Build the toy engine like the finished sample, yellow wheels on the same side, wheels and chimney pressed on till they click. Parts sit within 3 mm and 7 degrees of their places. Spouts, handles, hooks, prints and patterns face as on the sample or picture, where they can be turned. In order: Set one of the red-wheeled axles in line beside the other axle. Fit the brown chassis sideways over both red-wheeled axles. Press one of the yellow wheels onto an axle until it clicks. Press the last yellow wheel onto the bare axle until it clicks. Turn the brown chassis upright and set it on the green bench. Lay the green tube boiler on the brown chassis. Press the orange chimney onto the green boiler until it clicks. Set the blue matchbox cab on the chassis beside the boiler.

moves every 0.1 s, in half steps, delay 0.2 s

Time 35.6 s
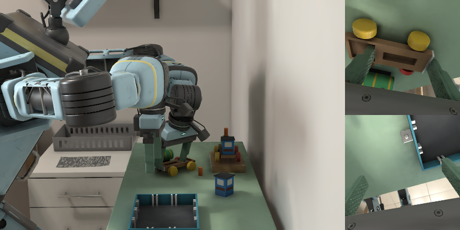C512 R491602582501600500488500401110e464547510 L500620640480594527422502437078e484553696

hold
hold
R500500506500498500460e503488503 L500496500
R501500534500496500460e528484524 L504472508498498499500
R501498564500490500460 L509448518497494497460
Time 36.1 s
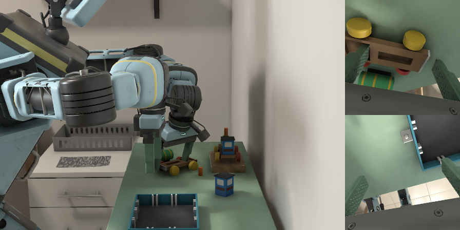C512 R491602582500600500488500401110e464547510 L500620640480594527422502438095e484552696

R501498589500480500460 L524446546492484493460e498466561
R502496604500472500471 L538456573487474489460e495468589
R503496609500468500500 L544470587486470487460e487476605
R503496609500466500500 L545480590486468485471e481486604
R503496609500466500500 L550484589487468483500e473488603
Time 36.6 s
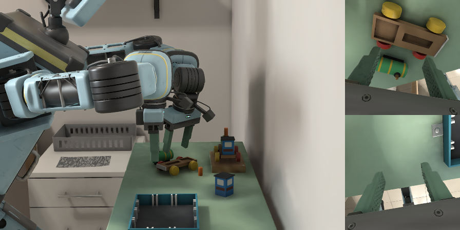C512 R492601600501600500502500400047e478543524 L505609649483596520430502429056e483546708

R501498608502468501500 L549488591487468483500e470494593
R501498608502468501500 L548486593487468483500e467496588
R503498607501466498500 L546486588489470483500e464496579
R503500607501466498500 L538488574494478487500
R501504606500468500500 L528494554498488493500
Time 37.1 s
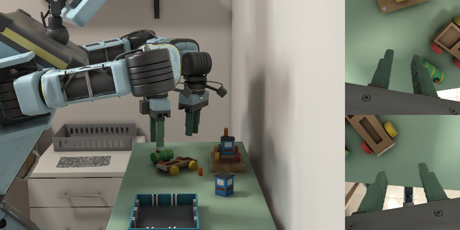C512 R492600629500600499533499406047e492541553 L518605673494600503454500411027e476543735

R503514602502472501500 L516496527
R501526594503476499500 L505498510501498498500
R501538559501486498500 L500500500
R500546523500494500500
R501532503
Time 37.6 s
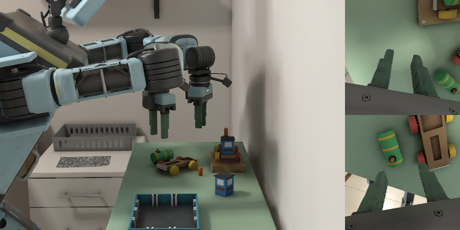C512 R493603657500600499558499418047e496544581 L524603686501600500464500407027e472543743

hold
R500500500
hold
R500504500
R500526500
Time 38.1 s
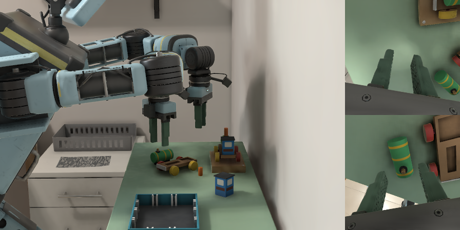C512 R493610660500600499560499420047e497548584 L524603685501600500464500407027e472543743

R500548500501502498500
R500554500
R500544500e501518504
R500526500e500506500
hold
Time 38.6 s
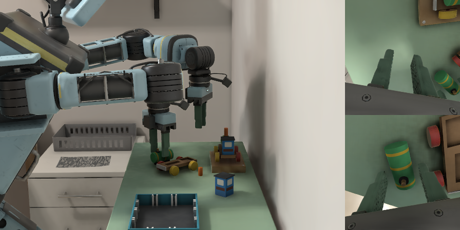C512 R493619660501600499559499420047e497552585 L524603685501600500464500407027e472543743

hold
R500500500500500500482
hold
hold
hold
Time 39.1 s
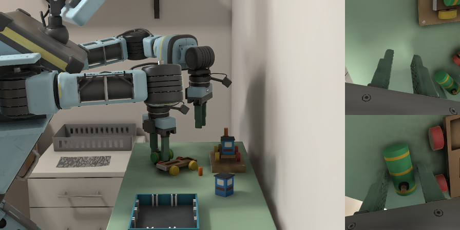C512 R493621660501600500559499420036e497553585 L524603685501600500464500407027e472543743

R500500500500500500497
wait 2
R501476496
R503450491
R510436470502498501500
R518438449500496500500
R523446434500496500500
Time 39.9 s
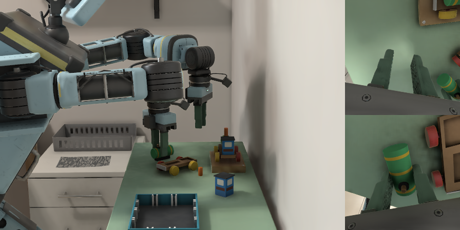C512 R494616659501600500559499420030e497550584 L524603685501600500464500407027e472543743

R523460428500496500500
R521490433
R516522446499498502500
R510540470
R504542489e501518492
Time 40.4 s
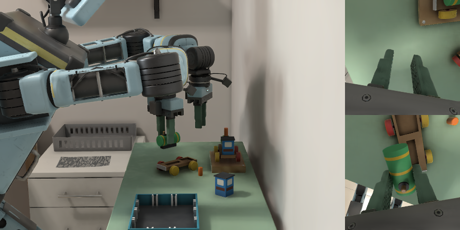C512 R499604643502600501562500421030e496545566 L524603685501600500464500407027e472543743

R500526500e501508503
Re501500504
hold
hold
R505506504
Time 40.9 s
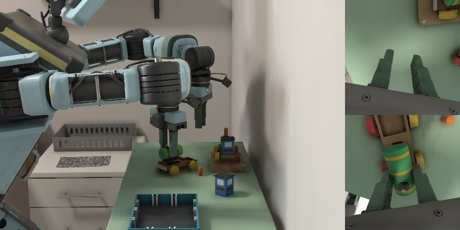C512 R500612639501600500562500422030e496548563 L524603685501600500464500407027e472543743

R510512508499500497500
R508514507
R503512503
R500514500
R500514500
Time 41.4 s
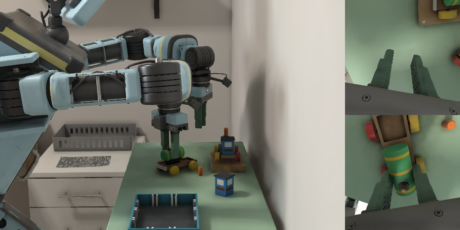C512 R502614640502600500562499422030e496550564 L524603685501600500464500407027e472543743

R500508500
hold
hold
hold
hold
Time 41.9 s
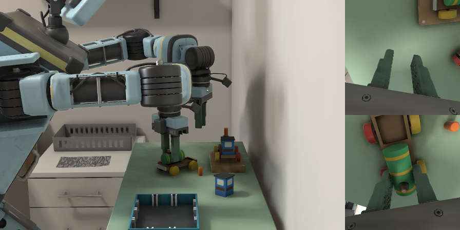C512 R502616640502600500562499422030e496550564 L524603685501600500464500407027e472543743

hold
hold
R500502500500500500516
hold
hold
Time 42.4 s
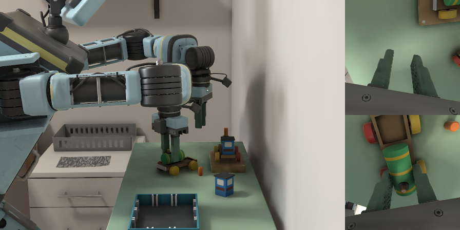C512 R502616640502600500562499422030e496550564 L524603685501600500464500407027e472543743

hold
hold
R500480500
R501448498
R511432481500510500500 L498500480
R526436454500524500508 L499500449
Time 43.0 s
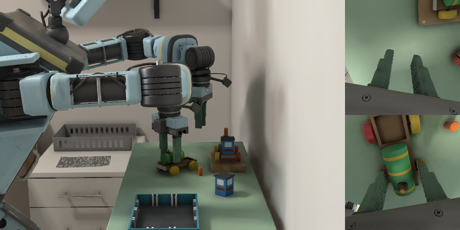C512 R502615640502600500562499422046e496550564 L524603685501600500464500407027e472543743

R539456429500538500500 L498500419
R547478413499550502500e477486426 L496500401e532494431
R552494406499556502500e474494423 L494500394e529490423
R552500406500556500500e472502427 L496498395e527494416
R551502408500556500500e472506433 L496500395e526504414
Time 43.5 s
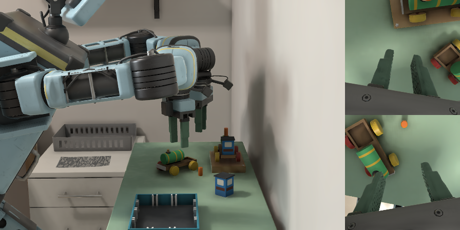C512 R509602626501600500540499408054e493543551 L524603670501600500464500407027e477543732

R551502408500556500500e472504441 L496502395e517504413
R551504408500556500500e472506446 L495514399500502500500e514508412
R551502408500554500500e471506450 L495524403
R545502418500542500500e477506462 L498538427
R537502437500526500500e483500475 L500546464
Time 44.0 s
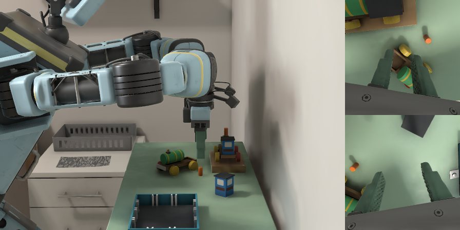C512 R523602601501600500488500401054e485544534 L522604642501600500464501407027e483543709

R521502463498512499500e493502489 L499538491
L500516500
R501500498
hold
hold
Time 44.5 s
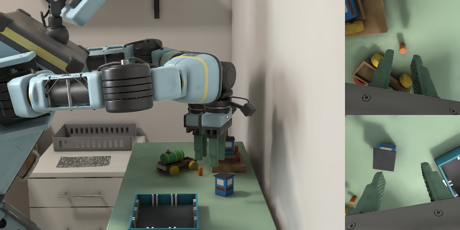C512 R530602586500600500465500406054e481545527 L522613632501600500463501407027e484549699

L500516500
L497538501499498502500
L497550501
L500548500
L500532500
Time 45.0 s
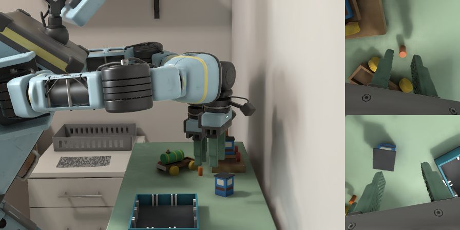C512 R530602586501600500466500406054e481545527 L521618632500600500464500407027e484551699

L498514499
L500502500
L500500500500500500480
hold
hold
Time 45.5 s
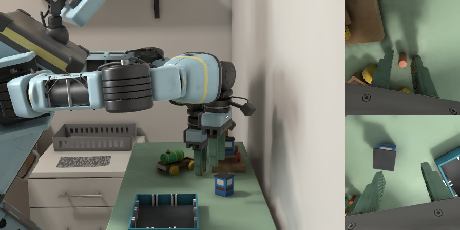C512 R530602586501600500466500406054e481545528 L521624632500600500464500407027e484555698

hold
hold
hold
L496470501500502500500
L488440504500506500500e499462515
L471422511500514500500e497446528
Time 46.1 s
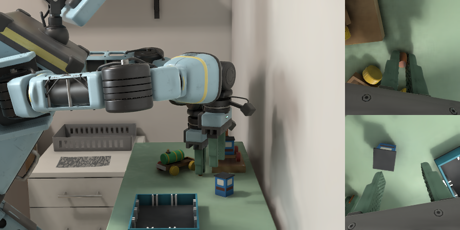C512 R530602586501600500466500406054e481545528 L521623632500600500464500407012e484555698

L452420517502520501500e493444538
L438422519502522501500
L431434521502522501500
L431458523500522500500
L438482521499518502500
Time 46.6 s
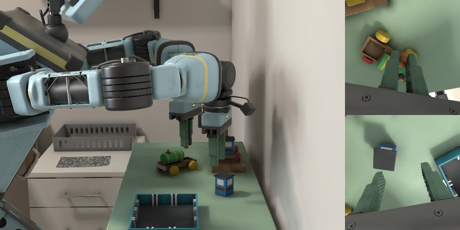C512 R530602586501600500466500406054e481544528 L510603635501600501450501413011e483542707

L462516512501510503500e497502520
L486538504e501510503
L498532499
hold
hold
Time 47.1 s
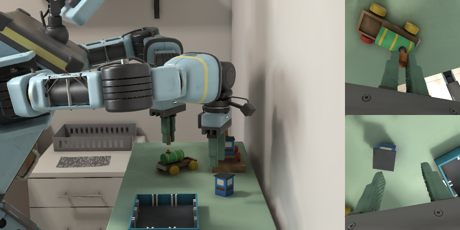C512 R530602586501600500466500406054e481545528 L499604639500600501441501419011e482540714

hold
L497506501
L497510503
L499510504
L499510502
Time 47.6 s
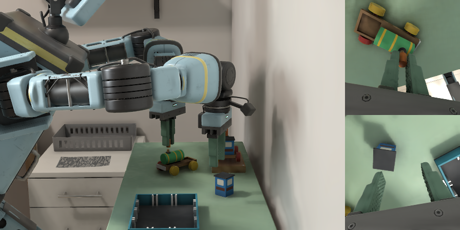C512 R530602586501600500466500406054e481545528 L499605639500600501441501419011e482541714

L500510500
L500510500
hold
hold
hold
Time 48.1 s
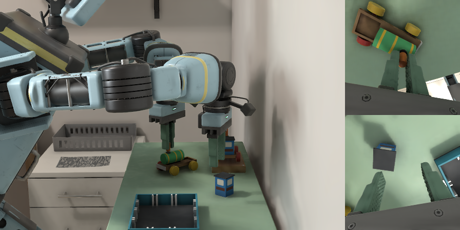C512 R530602586501600500466500406054e481545528 L499608640500600501441501419011e482543714

hold
L500508500
L500514500
L500516500
L500518500
L500522500502500501500
L500524500
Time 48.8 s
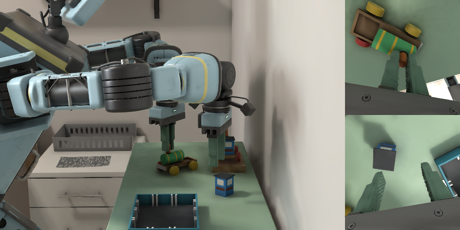C512 R530602586501600500466500406054e481545528 L499609639501600501441501419012e482544714

hold
L499524502
hold
hold
hold
L499514502
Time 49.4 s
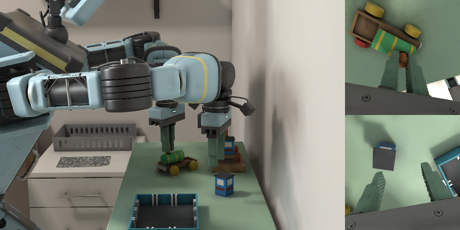C512 R530602586501600500466500406054e481545528 L499609639501600502441502419012e482544713

L499504502
L499498502
L499494502
L499494502
hold
L500498500
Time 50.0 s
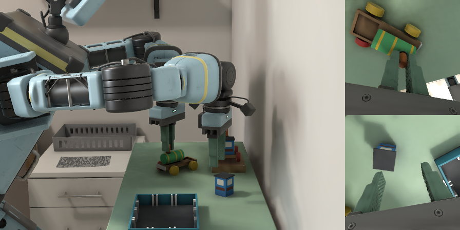C512 R530602586501600500466500406054e481545528 L499608639500600502441502419012e482543714

hold
hold
L500504500
L500508500500500500516
hold
hold
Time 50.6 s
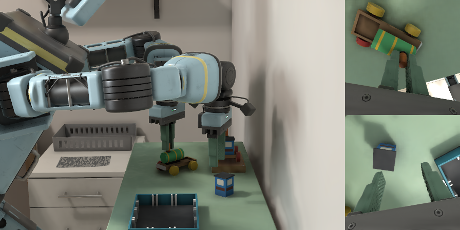C512 R530602586501600500466500406054e481545528 L499608640500600502441502419012e482543714

hold
R501500503500504500500 L500494500
R511500512500518500500 L501470504e494478504
R519500524502536501500 L499446515498500499540e491462514
R522504529502546501500 L491446545498500499540
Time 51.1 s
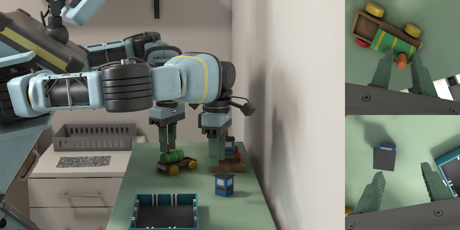C512 R531602586501600500465500406054e481545528 L499609639500600502441502419028e482544714

R520510528500548500500 L485462580500500500540
R512524519498532499500 L483482598500500500540
R506534506500514500500 L482494602499500502540e463496595
R502526501 L479500603499500502540
L480500601500500500540
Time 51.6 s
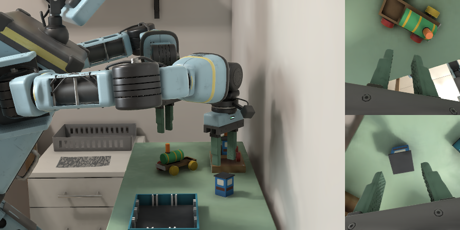C512 R535604593501600500435500424054e485546534 L496598654501600501441502419036e477537729

L482502602500500500540
L482504602500500500540e439508585
L482502602500500500539e431508582
L483502598e430512573
L485504580e441512556
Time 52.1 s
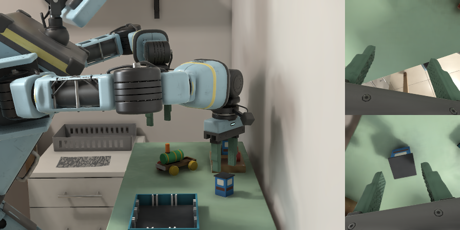C512 R536608593500600500433501426054e486548534 L491598682501600500441501419086e463539754

L489500557
L494500530
hold
hold
hold
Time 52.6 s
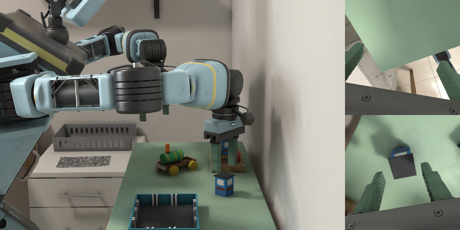C512 R536608593500600500433500426054e486548534 L488598701501600500441501419110e449542768

R500514500498500499500 L500500500
R500528500498502499500
R501532498
R501526498
R500512500
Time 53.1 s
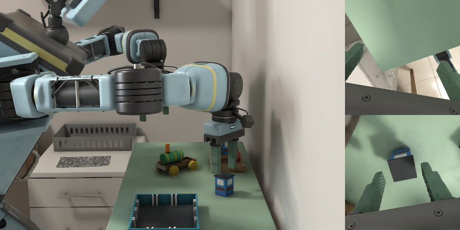C512 R536610593501600499433500426054e486549535 L488598701501600500441501419110e449542768

hold
hold
R500500500500500500482
hold
hold
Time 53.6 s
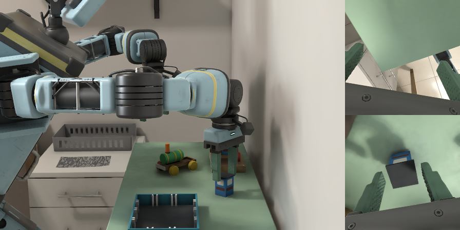C512 R536614593501600499433500426054e486550535 L488598701501600501441501419110e449542768

hold
R500500500500500500497
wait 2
R499470502e499480502
R499438504e499464504
R494416517500502500500
R486414533500506500500
